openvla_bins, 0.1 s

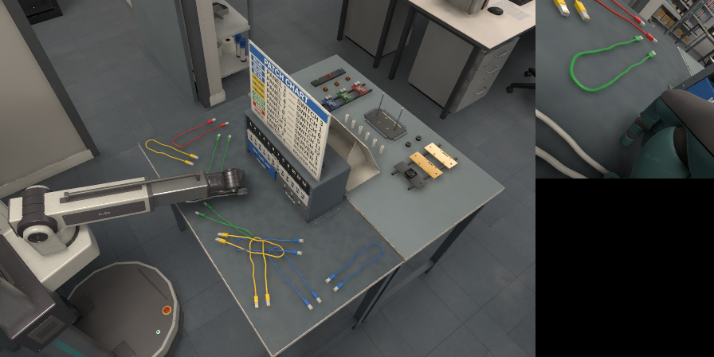R -149 35 1696, 6 59 80, -7 -80 60, 16, tips 15 23 122, 15 72 123, 6 36 86, -8 32 78, -19 32 70. Base. Camera 1400, 0 -59 -80

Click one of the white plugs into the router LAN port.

128 131 126 128 128 128 45 128 128 128 128 128 128 128 128 128 128 128 128 128 128 128 128 128 128
